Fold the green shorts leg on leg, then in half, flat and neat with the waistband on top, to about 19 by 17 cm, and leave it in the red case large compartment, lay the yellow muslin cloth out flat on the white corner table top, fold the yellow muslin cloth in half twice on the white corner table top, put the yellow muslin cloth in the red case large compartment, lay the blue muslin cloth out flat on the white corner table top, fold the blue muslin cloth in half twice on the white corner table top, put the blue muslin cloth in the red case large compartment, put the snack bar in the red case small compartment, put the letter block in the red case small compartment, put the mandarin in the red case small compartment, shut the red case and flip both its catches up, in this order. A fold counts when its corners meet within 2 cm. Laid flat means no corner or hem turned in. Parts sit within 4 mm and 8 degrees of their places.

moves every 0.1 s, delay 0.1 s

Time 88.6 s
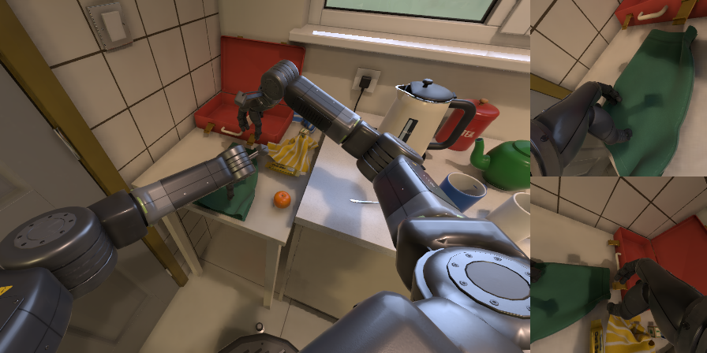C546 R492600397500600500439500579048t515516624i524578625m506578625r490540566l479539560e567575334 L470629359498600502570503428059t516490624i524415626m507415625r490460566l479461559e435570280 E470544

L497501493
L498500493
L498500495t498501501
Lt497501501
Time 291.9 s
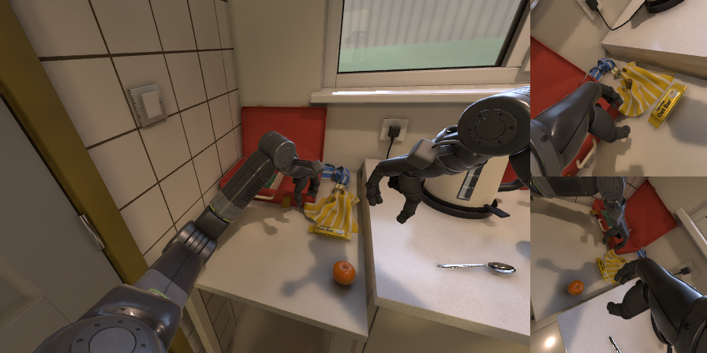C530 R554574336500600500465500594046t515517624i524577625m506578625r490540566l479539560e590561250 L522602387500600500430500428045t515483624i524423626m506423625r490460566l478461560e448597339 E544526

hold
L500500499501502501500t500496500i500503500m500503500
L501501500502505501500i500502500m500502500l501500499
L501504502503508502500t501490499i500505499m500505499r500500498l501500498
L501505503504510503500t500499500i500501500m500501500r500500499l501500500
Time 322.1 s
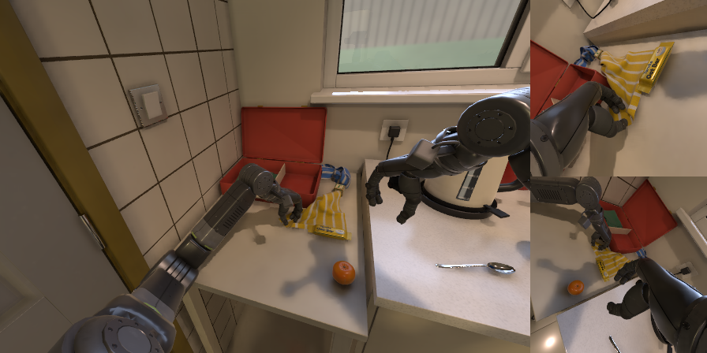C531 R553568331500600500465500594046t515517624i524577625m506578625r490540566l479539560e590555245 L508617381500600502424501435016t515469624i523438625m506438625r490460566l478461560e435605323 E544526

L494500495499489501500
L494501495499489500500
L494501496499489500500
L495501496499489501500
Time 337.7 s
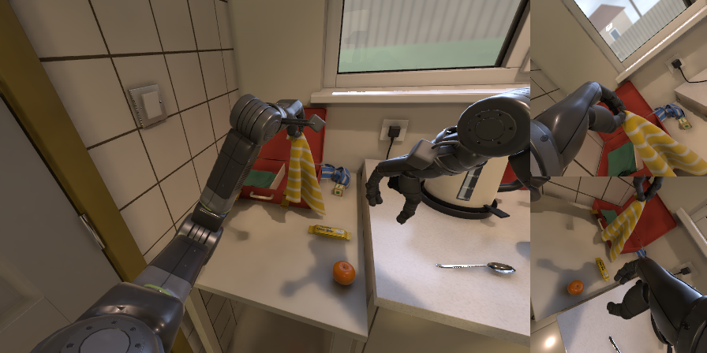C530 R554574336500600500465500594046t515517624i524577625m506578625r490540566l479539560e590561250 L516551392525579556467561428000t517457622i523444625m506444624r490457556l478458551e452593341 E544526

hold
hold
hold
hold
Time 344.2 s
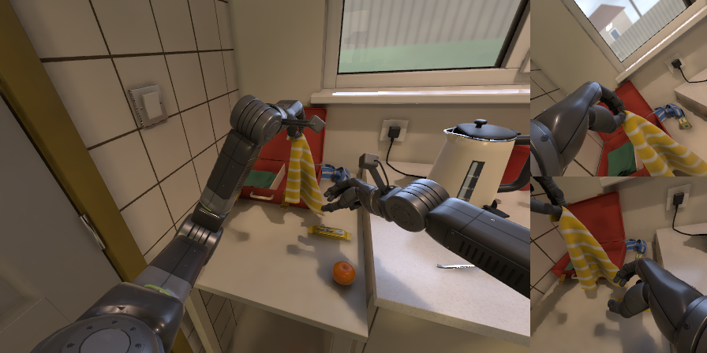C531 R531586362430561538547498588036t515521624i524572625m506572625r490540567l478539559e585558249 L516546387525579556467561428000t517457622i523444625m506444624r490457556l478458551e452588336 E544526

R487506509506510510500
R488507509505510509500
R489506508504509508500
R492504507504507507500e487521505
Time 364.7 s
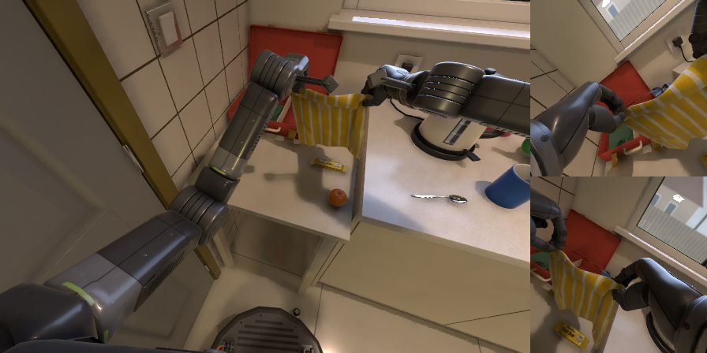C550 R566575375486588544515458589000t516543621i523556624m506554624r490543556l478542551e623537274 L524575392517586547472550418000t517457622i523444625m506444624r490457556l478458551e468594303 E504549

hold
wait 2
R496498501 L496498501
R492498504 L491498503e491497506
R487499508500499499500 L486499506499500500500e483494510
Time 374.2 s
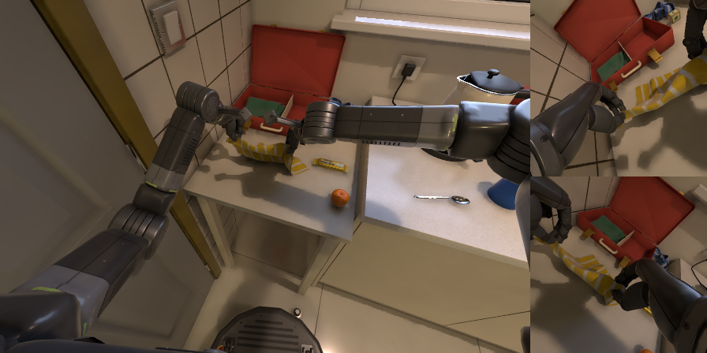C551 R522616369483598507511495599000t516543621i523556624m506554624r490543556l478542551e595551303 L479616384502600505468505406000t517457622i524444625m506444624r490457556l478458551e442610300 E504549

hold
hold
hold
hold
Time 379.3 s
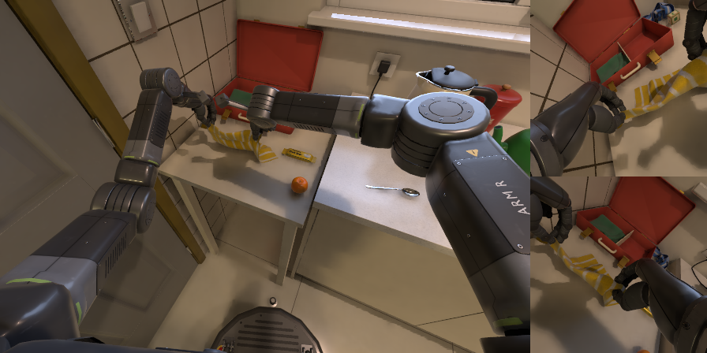C550 R493615385484598508518495598000t516543621i523556624m506554624r490543556l478542551e561554312 L452615403502600505461505408000t517457622i524443625m506444624r490457556l478458551e430596307 E504549

R501497498e502506502 Le500508505
Re503508503 Le499511506
Re503508503 L501496499e499511507
Re503510503 Le499513508
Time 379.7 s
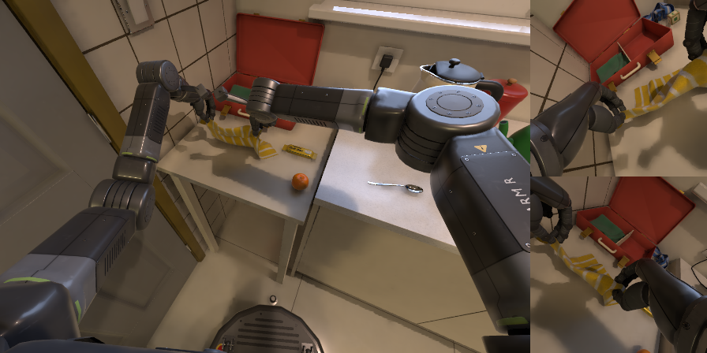C551 R495609382484598508519495598000t516543621i523556624m506554624r490543556l478542551e564550309 L454609401502600505460505409000t517457622i524443625m506444624r490457556l478458551e431594307 E504549

Re503511504 Le499514509
Re503511504 Le499514509
Re503511504 L500498499e500514509
R501498499e502510504 Le500512509
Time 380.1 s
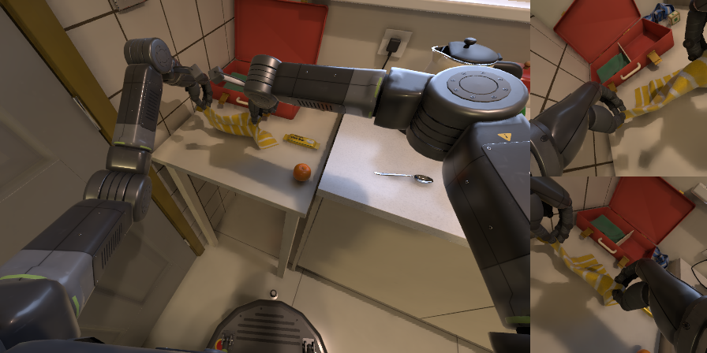C553 R489602379484598508518495598000t516543621i523556624m506554624r490543556l478542551e561548309 L449602397502600505461505408000t517457622i524443625m506444624r490457556l478458551e426594308 E504549

R501499499e501509503 L501499498e500510508
R501500499e501507503 L501499499e500508506
Re500506502 Le500506504
hold
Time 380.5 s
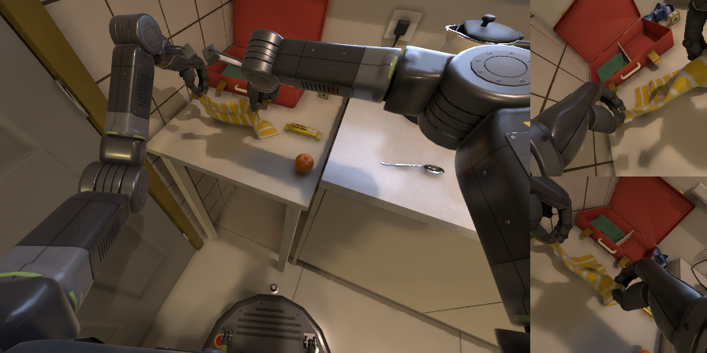C554 R491592374484598508518495598000t516543621i523556624m506554624r490543556l478542551e563540305 L450592393502600505461505408000t517457622i524443625m506444624r490457556l478458551e427587305 E504549

hold
hold
hold
hold
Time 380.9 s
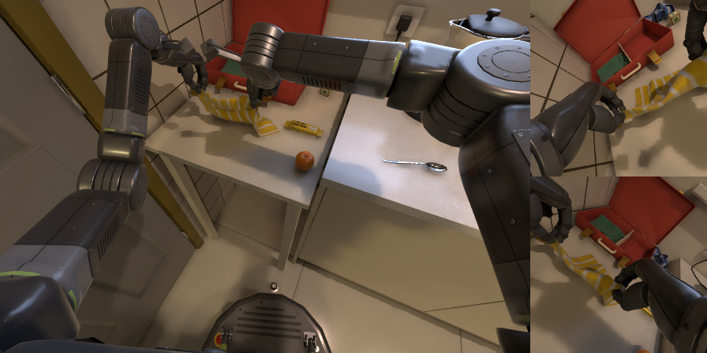C554 R491589379484598508518495598000t516543621i523556624m506554624r490543556l478542551e563538310 L450589397502600505461505408000t517457622i524443625m506444624r490457556l478458551e427584310 E504549

hold
E504495
E516479
E531461
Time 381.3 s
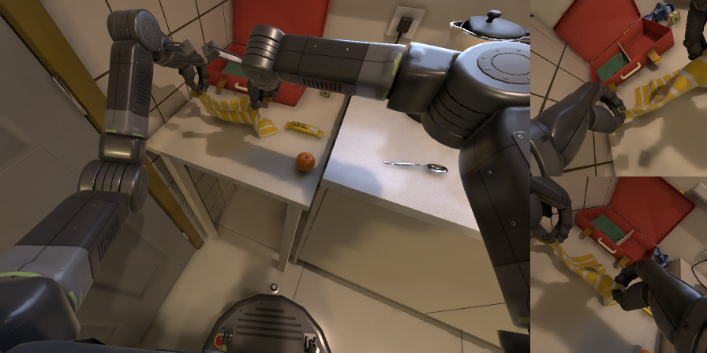C553 R491589379484598508518495598000t516543621i523556624m506554624r490543556l478542551e564538310 L450589397502600505461505408000t517457622i524443625m506444624r490457556l478458551e427585310 E506548

E537454
E528465
hold
hold
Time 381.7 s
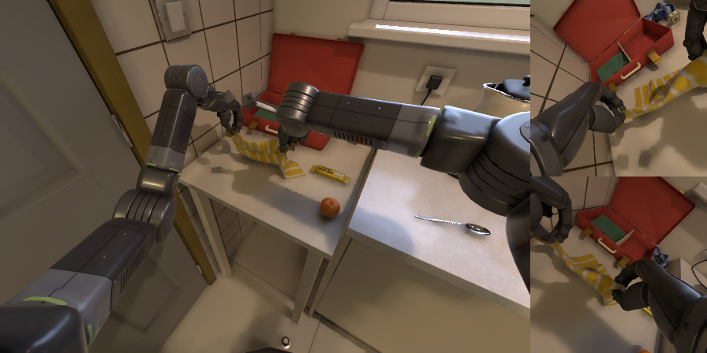C545 R509597371485598510531495595000t516543621i523556624m506554624r490543556l478542551e572546293 L471597394503600504449505414000t517457622i524443625m506444624r490457556l478458551e437593311 E513538

hold
hold
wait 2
R499500497 L499500496
R498502494499501500500 L498502494
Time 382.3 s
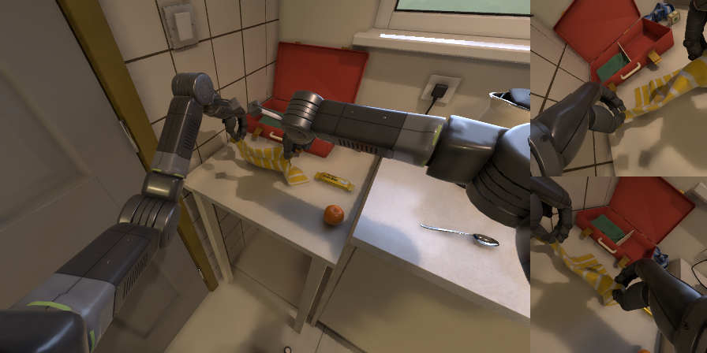C543 R514590376485598510533495594000t516543621i523556624m506554624r490543556l478542551e575538297 L476590400503600504447505415000t517457622i524443625m506444624r490457556l478458551e440585318 E513538

R497505491 L496504491499500501500
R496506490499501500500 L495506490498500501500
R496507489498501500500 L495507488498500501500
R495508487498502500500 L494508487498501501500
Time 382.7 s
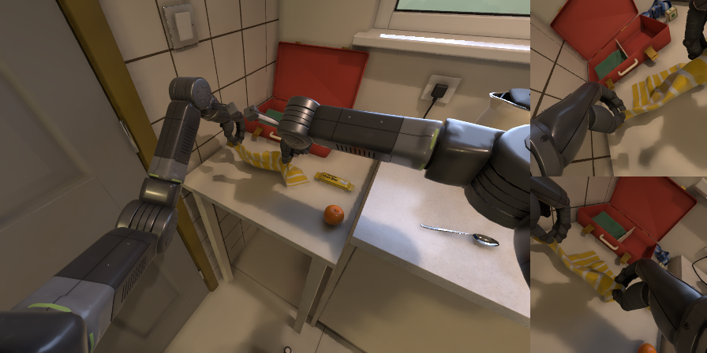C543 R512592373485599509534497594000t516543621i523556624m506554624r490543556l478542551e574539297 L474592397502600503447503415000t517457622i524443625m506444624r490457556l478458551e438588316 E513538

R494508486498502501500 L493508487498501501500
R494508486498501501500 L493507487498500501500
R494507487498501500500 L494507487498500502500
R494507487498502500500 L494507487
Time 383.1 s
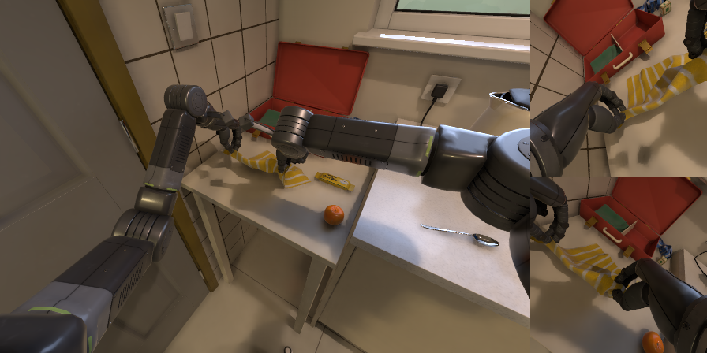C543 R509596367485599506537500593000t516543621i523556624m506554624r490543556l478542551e574541297 L471596392500600500446500416000t517457622i524443625m506444624r490457556l478458551e435592313 E513538

R494507487498502500500 L494507487498500501500
R495508487498501501500e498501501 L493507486498500501500
R494508486497500501500 L494507486498500502500
R494507486497500501500 L494507486498500502500
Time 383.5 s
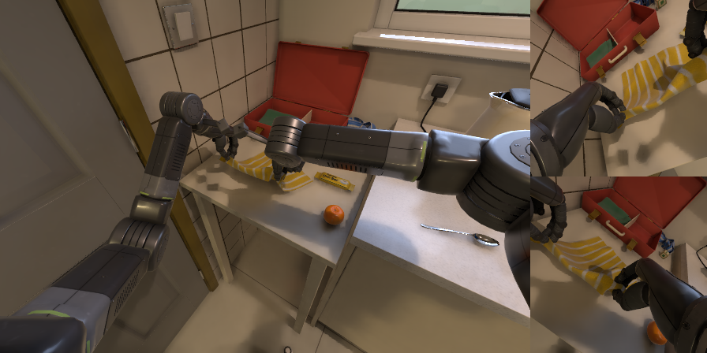C543 R507599362484599503538503592000t516543621i523556624m506554624r490543556l478542551e573541298 L468599387498600498446497416000t517457622i524443625m506444624r490457556l478458551e432596311 E513538

R493506486498500501500 L494507487497500502500
R494507486498500501500 L493507487
R494507487498500501500 L494506487498500501500
R494506488497500501500 L495506488498500501500
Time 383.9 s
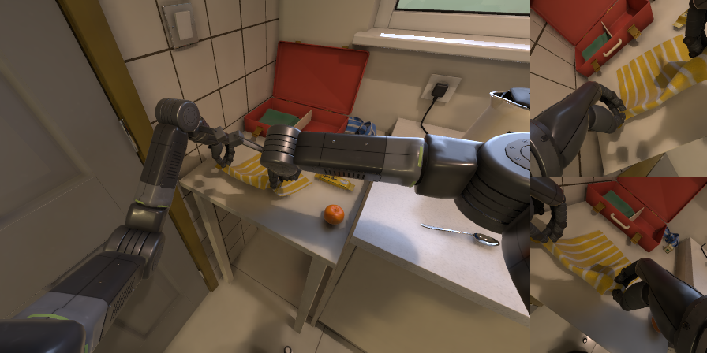C543 R504602357483599500538506592000t516543621i523556624m506554624r490543556l478542551e573543298 L465602381496600495447494416000t517457622i524443625m506444624r490457556l478458551e430599308 E513538

R495504491 L496504490498500501500
R497503493 L497503492
R499501495
L500500498
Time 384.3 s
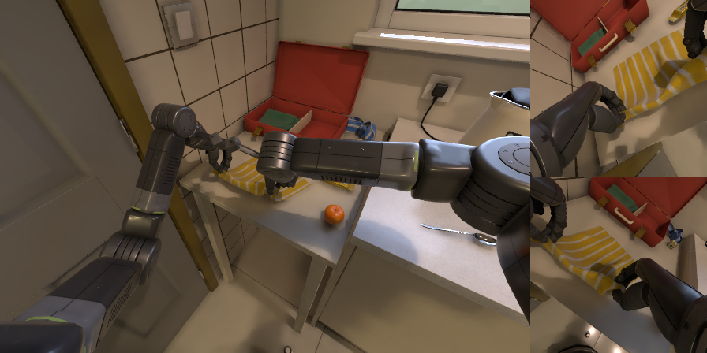C543 R502604354482598499538508592000t516543621i523556624m506554624r490543556l478542551e572544298 L464604379496600493447492416000t517457622i524443625m506444624r490457556l478458551e429601306 E513538

hold
hold
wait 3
R502499499 L501498499
R504499498 L502498499
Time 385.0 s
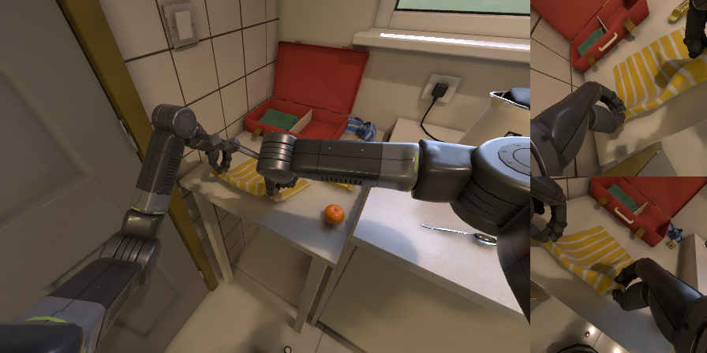C543 R502604354482598498538508592000t516543621i523556624m506554624r490543556l478542551e573543298 L463604379496600493447492416000t517457622i524443625m506444624r490457556l478458551e428601306 E513538

R505499498
hold
hold
hold
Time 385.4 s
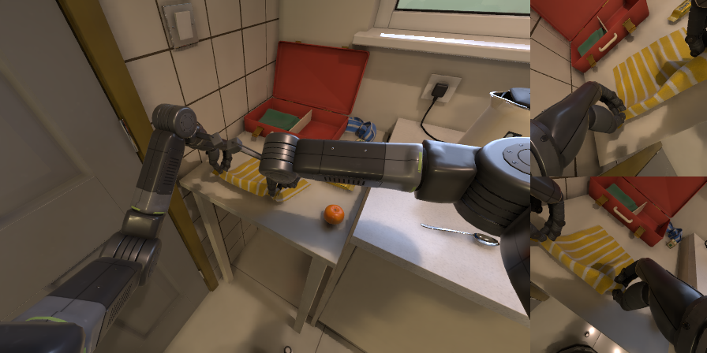C543 R503604354482598499538508592000t516543621i523556624m506554624r490543556l478542551e574544298 L464604379496600493447492416000t517457622i524443625m506444624r490457556l478458551e429601306 E513538

hold
R501500500499500500500 L501500499
R501502500 L501502499
R501504501 L501505499
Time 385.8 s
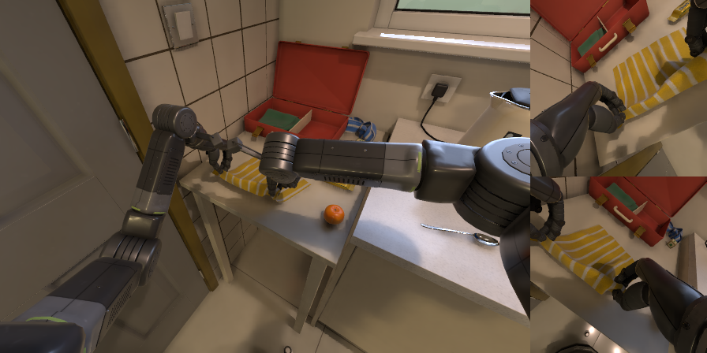C543 R503605354482598497538509592000t516543621i523556624m506554624r490543556l478542551e573544298 L464605379496600493447492416000t517457622i524443625m506444624r490457556l478458551e429601306 E513538

R502505502500501499500 L501506499
R502506503500501498500 L501507500
R502506503499501498500 L501507500
R501506503 L502507500
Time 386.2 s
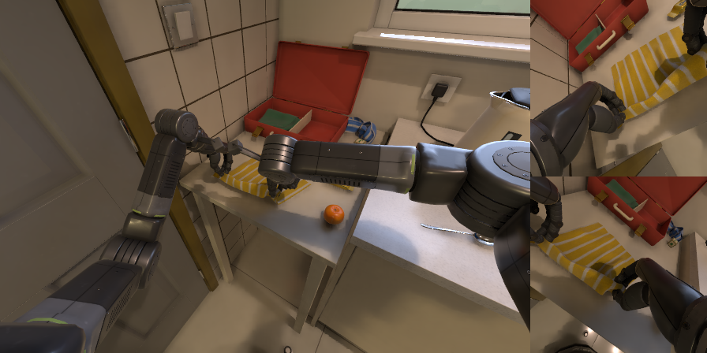C543 R504608356484599497539509592000t516543621i523556624m506554624r490543556l478542551e572545298 L464608379496600493447492416000t517457622i524443625m506444624r490457556l478458551e428602305 E513538

R502506503500501499500 L502506500500501501500
R502506503500501499500 L502507500
R502506503499501499500t501509497 L501507500
R501505502 L501506499
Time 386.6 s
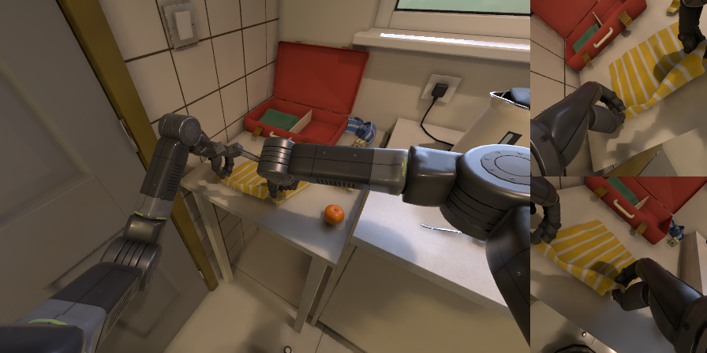C543 R504610358486599496541509591000t516543622i523556624m506554624r490543556l478542551e570547299 L464611380495600493446491416000t517457622i524443625m506444624r490457556l478458551e429603304 E513538

R501503501500500499500i499493498e495499501 L501503499
hold
Rm500495498
hold
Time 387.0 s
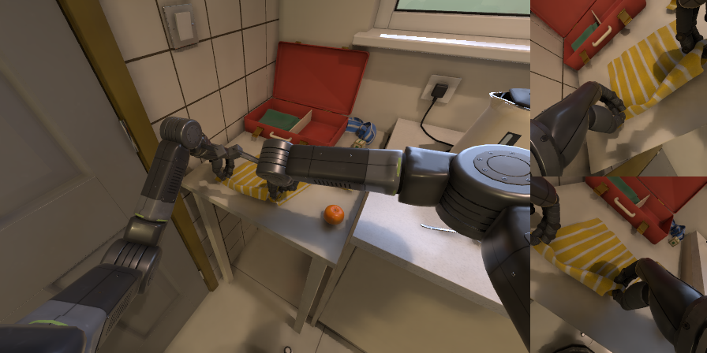C543 R504612358487599496541509591000t516543622i523556625m506554624r490543556l478542551e569547299 L464613380495600493446491416000t517457622i524443625m506444624r490457556l478458551e429604304 E513538

hold
Rt500508497i499494498m500496498r500500501 Lt500492497i499505498m500504498r500500501
Rt500499500i500500499m500502500r500499502l500500502 Lt499501500i499500500m500499500r500500503l501502502
R501499499t499490502i500506500m500508501r500499505l501497505 Lt499510502i500494501m501494501r500502508l500501504
Rt499487502i500508500m500510501r500498505l501497507 Lt499514502i500493501m501493501r500501506l500501505
Rt499488502r500499504 Lt499512502m500494501r500501503l500501504
Rt500494501l500500504 Lr500500502l500500502
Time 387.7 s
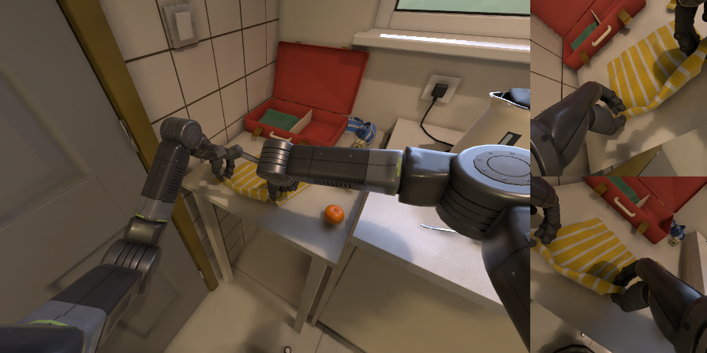C543 R505612358487599496541509591015t515533624i523562625m506563625r490541561l479539557e569547299 L464613380495600493446491416015t515467624i523438626m507437625r490459563l478460556e429604304 E513538

Rr500500502l500500502 Lt500502500l500500502
Rr500500502 Lr500500502
Rt500495500i500506501m500505500r500500502 Lt500504500i500495500m500496500l501500502
Rt500493500i500507501m500507500r500500502 Lt500507500i500492500m500493500r500501501
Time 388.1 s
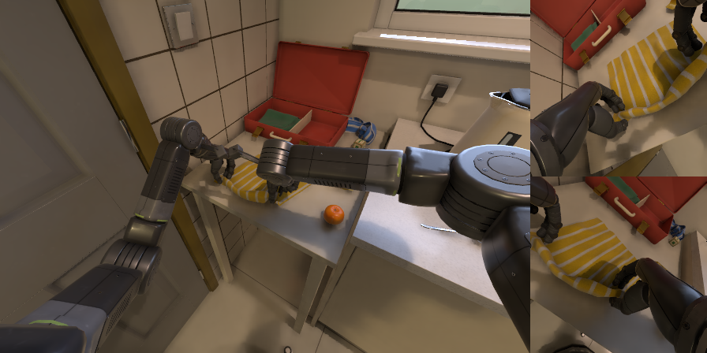C543 R505612358487599496541509591023t515528624i523566625m507566625r490541564l478539560e569547299 L464613380495600493446491416022t515472624i523435626m506435625r490459565l478460558e429604304 E513538

hold
Rr500499501 Ll500501501
hold
hold
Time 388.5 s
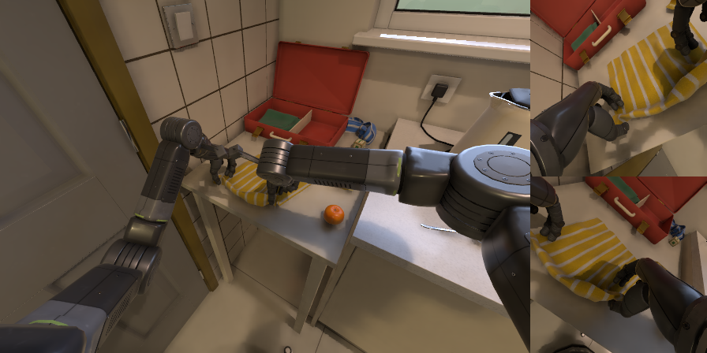C543 R505612358487599496541509591034t515522624i523571626m507571625r490540566l479539560e569547299 L464613380495600493446491416034t515478624i523428626m506429625r490460566l478461560e429604304 E513538

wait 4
R501495499 L500495499
R501490499501501500500 L500491499501499499500
R502485499502501499500 L500486500502499499500
R503483499503500499500 L501484500502500499500
R504481499503500499500 L501481501502500498500
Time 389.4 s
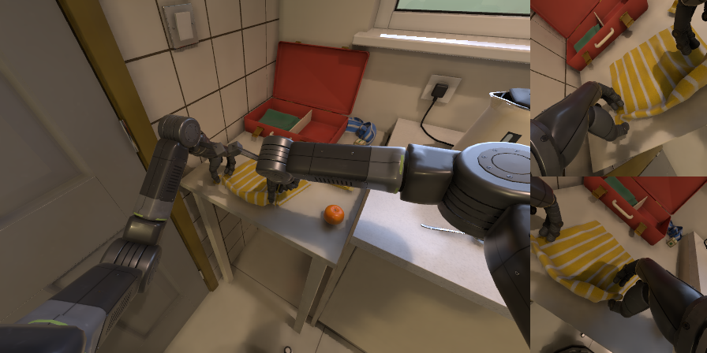C543 R505608358487599498541507591034t515522624i523571626m507571625r490540566l479539560e570544299 L464609380496600494447493416034t515478624i523428626m506429625r490460566l478461560e429602305 E513538

R504481499503500499500 L501481502502500498500
R504481500503501498500 L502480503503500498500
R505482501502502498500 L503481504503500499500
R506484502502502498500 L504483506503500499500
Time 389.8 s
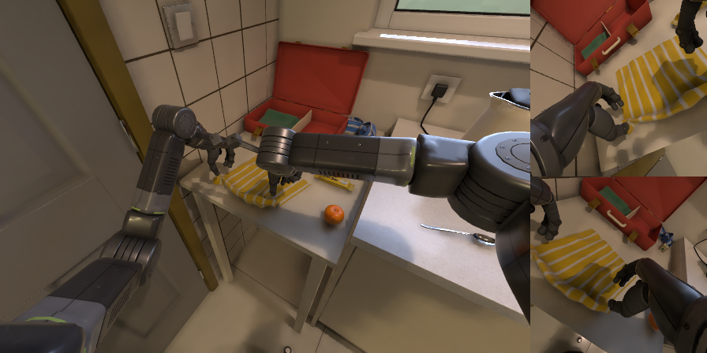C543 R506601359490599502542503591034t515522624i523571626m507571625r490540566l479539560e571541298 L465602382499600498446497416034t515478624i523428626m506429625r490460566l478461560e429600307 E513538

R507484503502502498500e498488499 L505483508503500498500
R509485504502503497500 L506484509
R509485505502503497500 L507484511502500498500
R509487505502502498500 L507485512503500499500
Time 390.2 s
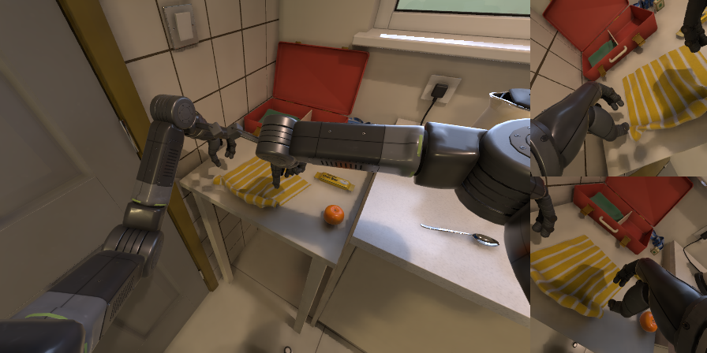C543 R509595361493600505546499589034t515522624i523571626m507571625r490540566l479539560e571536298 L467596385501600500446501416034t515478624i523428626m506429625r490460566l478461560e431596310 E513538

R509489505502502498500 L507486512503500499500
R509491504502502498500 L506489509502500499500
R507493503 L505492507
R504496502 L503495503
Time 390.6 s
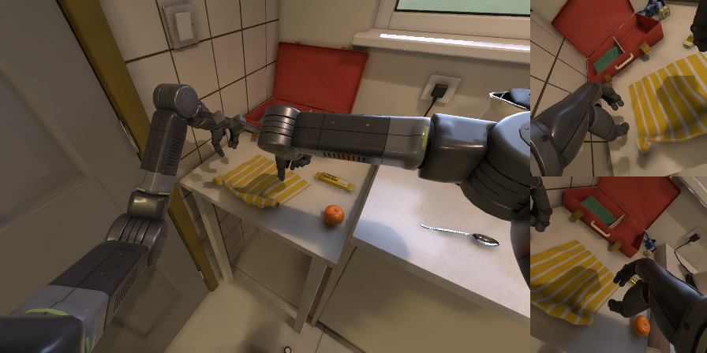C543 R513591363496600507548495588034t515522624i523571626m507571625r490540566l479539560e571535297 L469591390503600503446504416034t515478624i523428626m506429625r490460566l478461560e433592313 E513538

R501498500501500500500 L502497500501499500500
hold
hold
hold
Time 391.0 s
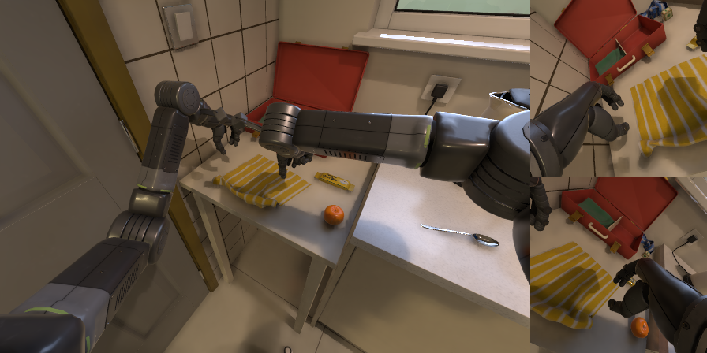C543 R513591364496600508548495588034t515522624i523571626m507571625r490540566l479539560e571535297 L470591391503600504447505415034t515478624i523428626m506429625r490460566l478461560e434592313 E513538

R503500501499501500500 L505500502500502500500
R506502502499502500500 L509502505499504500500
R508505504499503500500 L513505509499506500500
R510507505499504500500 L516507512499507500500
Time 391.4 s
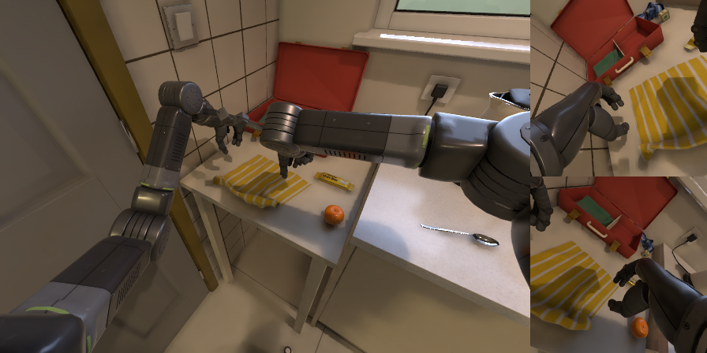C543 R515598361497600507549496587034t515522624i523571626m507571625r490540566l479539560e572541294 L473598389503600503444504418034t515478624i523428626m506429625r490460566l478461560e436596310 E513538

R510509506498504500500 L518509513499508500500
R510511506498504500500 L518510512499509500500
R510513506498505500500 L517512512499509501500
R510514506499505500500 L516513511499509501500
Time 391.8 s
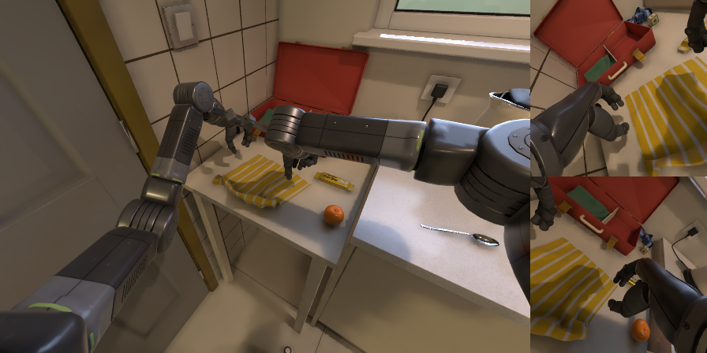C543 R518597367497600504555498583034t515522624i523571626m507571625r490540566l479539560e570539298 L479597399503600500434502425034t515478624i523428626m506429625r490460566l478461560e440586317 E513538

R509515506499505500500 L515514510499509500500
R508516505499504500500 L513515509499509500500
R507516504499503500500e495508502 L512516508499507500500
R507517504499502500500 L511517507499504500500
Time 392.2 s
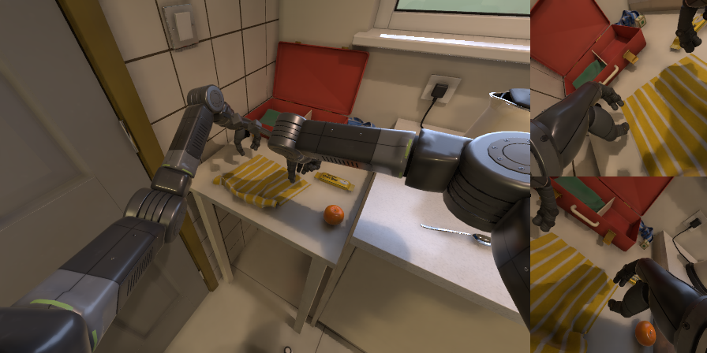C543 R522605370497600502560500580034t515522624i523571626m507571625r490540566l479539560e569543298 L485605403502600497425500434034t515478624i523428626m506429625r490460566l478461560e445581320 E513538

R506517503 L509517506500502500500
R505518502500501500500 L508518504
R504515501 L505515503
R503511501 L504511501
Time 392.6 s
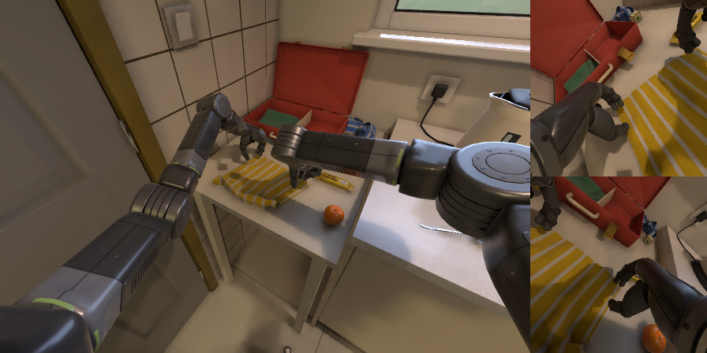C543 R524617368497600502561500579034t515522624i523571626m507571625r490540566l479539560e569553295 L488617401502600497424500435034t515478624i523428626m506429625r490460566l478461560e449586316 E513538

R502505500 L502505500
R501502499
hold
hold
L501499498
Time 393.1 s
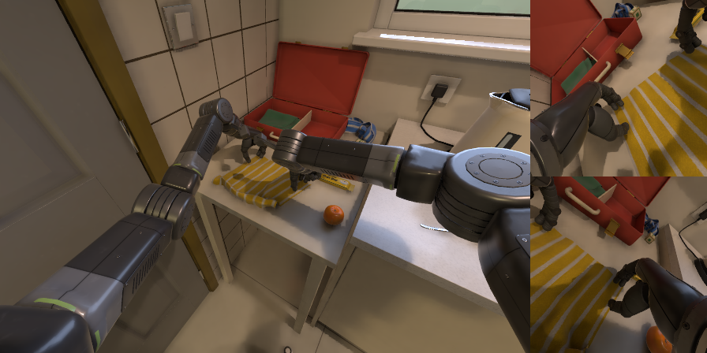C543 R524619368497600502561500580034t515522624i523571626m507571625r490540566l479539560e569554295 L488619402502600498424500435034t515478624i523428626m506429625r490460566l478461560e449586316 E513538

R501499499
R501500499 L501500499
R501501499 L501501499
R501502499 L501502498
R500502499 L500502498
R500502499 L500501498
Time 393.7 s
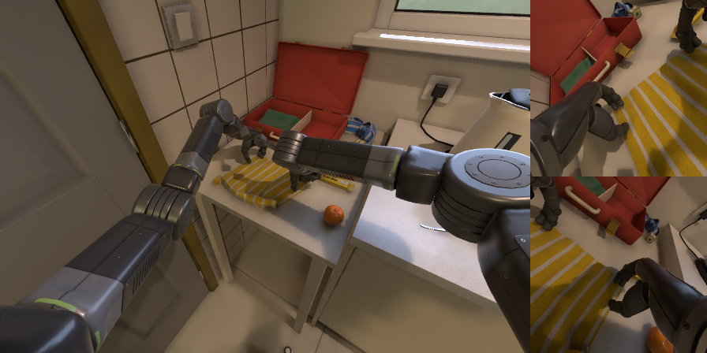C543 R524620368497600502561500580034t515522624i523571626m507571625r490540566l479539560e569554296 L489620402502600497424500435034t515478624i523428626m506429625r490460566l478461560e449587316 E513538

R501502499 L500501499
R501502498 L500501498
R501502498 L501501498
L501501498
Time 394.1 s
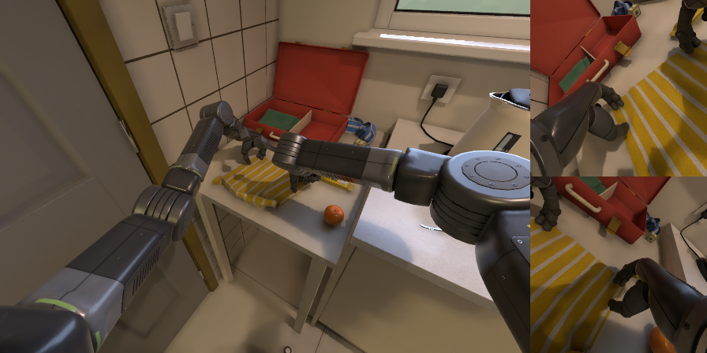C543 R524621368497600502561500580034t515522624i523571626m507571625r490540566l479539560e569555296 L488621402502600498424500435034t515478624i523428626m506429625r490460566l478461560e449587315 E513538

R501501499 L501502499
R501499499 L500498499
L500498498
Lm501500500
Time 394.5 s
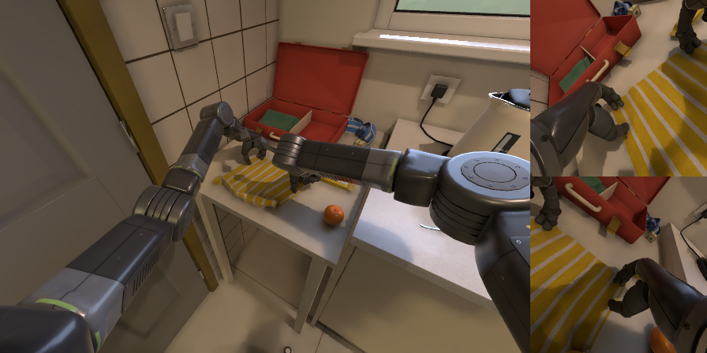C543 R524621368497600502561500580034t515522624i523571626m507571625r490540566l479539560e569555296 L488621402502600498424500435034t515478624i523429626m506429625r490460566l478461560e449587316 E513538

Ri501501500
Ri501501499
hold
Lm499500500
hold
Rt500502500i499501501 L501499499t500499500i500501500
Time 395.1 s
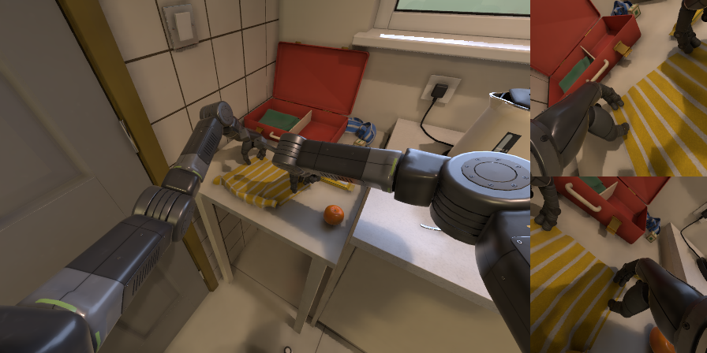C543 R524621368497600502561500580035t515522624i524572625m507571625r490540566l479539560e569555296 L488621402502600497424500435034t515478624i523429626m506429625r490460566l478461560e449587315 E513538

Rt500506499i499499500m500498500r500500499l500500499
R500500499t500510498i499496500m500496499r500500497l501500497 L501500499
Rt500509498m500496499
R500500499t500504500r500500497l501501497
Rt500492501i501502500m500503501r500500502l500500502
